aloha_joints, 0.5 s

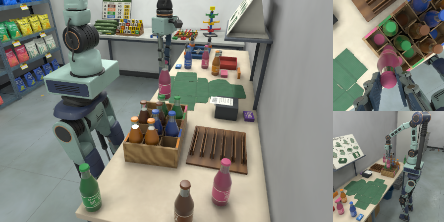R joints 10 1 24 126 0 54 34, 360 83 319, -1 0 -100, -34 -94 0, 26. Torso joints 443. Base. Camera 617 -853 655, -22 83 -52, 97 26 0
[0.170, 0.013, 0.415, 2.190, -0.001, 0.944, 0.595, 0.19, 0.443, 0.000, 0.000, 0.000]

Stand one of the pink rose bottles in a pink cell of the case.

[0.155, 0.091, 0.414, 2.248, -0.045, 0.815, 0.637, 0.10, 0.443, 0.000, 0.000, 0.000]
